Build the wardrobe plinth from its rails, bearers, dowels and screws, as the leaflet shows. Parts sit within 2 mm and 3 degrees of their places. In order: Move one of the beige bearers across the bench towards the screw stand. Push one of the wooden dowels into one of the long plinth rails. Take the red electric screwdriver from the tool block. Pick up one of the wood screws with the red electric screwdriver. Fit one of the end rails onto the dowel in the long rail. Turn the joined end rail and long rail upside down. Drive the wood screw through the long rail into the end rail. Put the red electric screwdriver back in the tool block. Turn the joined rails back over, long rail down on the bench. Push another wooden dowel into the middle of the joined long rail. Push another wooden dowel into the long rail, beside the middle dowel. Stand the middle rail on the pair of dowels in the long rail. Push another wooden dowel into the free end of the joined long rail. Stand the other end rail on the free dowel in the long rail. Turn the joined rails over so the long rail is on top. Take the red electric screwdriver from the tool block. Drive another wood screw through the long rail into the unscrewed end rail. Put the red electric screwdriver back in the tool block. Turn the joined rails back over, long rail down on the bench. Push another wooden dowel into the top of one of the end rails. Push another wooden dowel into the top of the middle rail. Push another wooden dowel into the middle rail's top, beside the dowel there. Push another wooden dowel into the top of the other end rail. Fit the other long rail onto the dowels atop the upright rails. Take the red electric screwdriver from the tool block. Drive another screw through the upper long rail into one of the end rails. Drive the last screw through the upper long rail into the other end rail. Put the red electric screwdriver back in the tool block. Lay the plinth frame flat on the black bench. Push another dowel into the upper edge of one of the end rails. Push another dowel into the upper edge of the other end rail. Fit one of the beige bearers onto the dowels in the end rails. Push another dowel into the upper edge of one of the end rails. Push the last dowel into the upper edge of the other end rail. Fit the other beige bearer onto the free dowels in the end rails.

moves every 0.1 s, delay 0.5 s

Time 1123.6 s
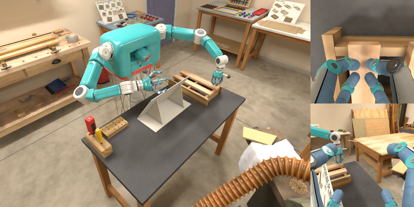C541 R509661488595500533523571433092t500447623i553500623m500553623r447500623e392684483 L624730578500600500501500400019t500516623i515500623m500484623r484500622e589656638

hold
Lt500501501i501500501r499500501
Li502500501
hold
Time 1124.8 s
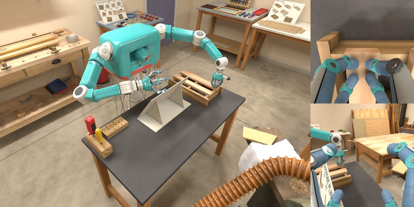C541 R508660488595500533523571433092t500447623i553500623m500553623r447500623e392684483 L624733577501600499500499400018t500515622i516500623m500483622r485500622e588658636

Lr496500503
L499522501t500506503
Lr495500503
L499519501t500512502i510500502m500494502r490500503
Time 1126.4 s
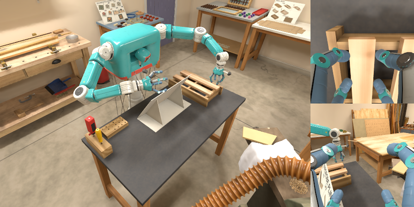C541 R509660488594500533523571433092t500447623i553500623m500553623r447500623e392684483 L621719579500600500500500400046t500530624i530500624m500471624r469500624e590648644

L493489505
hold
L499499500
hold
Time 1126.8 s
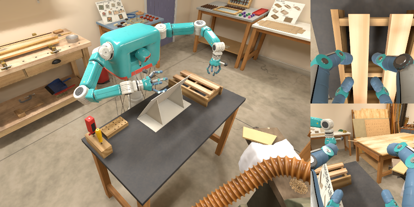C541 R509660488594500533523571433092t500447623i553500623m500553623r447500623e392684483 L613705585500600500500500400041t500527623i527500623m500473623r473500623e589641652

hold
hold
hold
hold
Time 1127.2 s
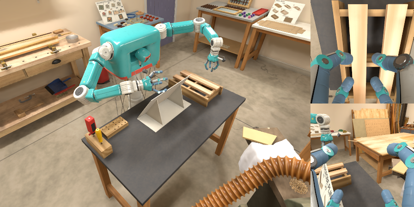C541 R509660488594500533523571433092t500447623i553500623m500553623r447500623e392684483 L609699587500600500500500400041t500527623i527500623m500473623r473500623e589638655

hold
hold
hold
hold
hold
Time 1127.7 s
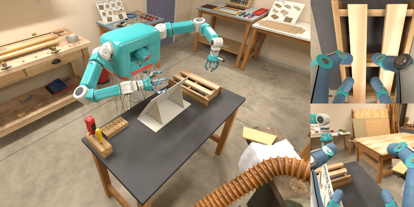C541 R509660488594500533523571433092t500447623i553500623m500553623r447500623e392684483 L609699587500600500500500400041t500527623i527500623m500473623r473500623e589638655

hold
hold
hold
hold
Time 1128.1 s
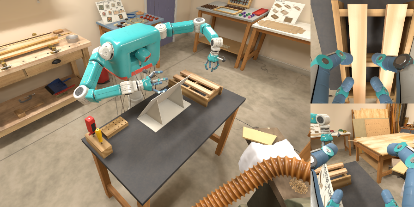C541 R509660488594500533523571433092t500447623i553500623m500553623r447500623e392684483 L609699587500600500500500400041t500527623i527500623m500473623r473500623e589638655

hold
hold
hold
hold
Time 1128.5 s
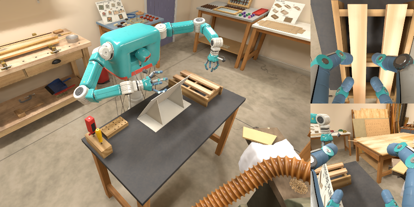C541 R509660488594500533523571433092t500447623i553500623m500553623r447500623e392684483 L609699587500600500500500400041t500527623i527500623m500473623r473500623e589638655

done
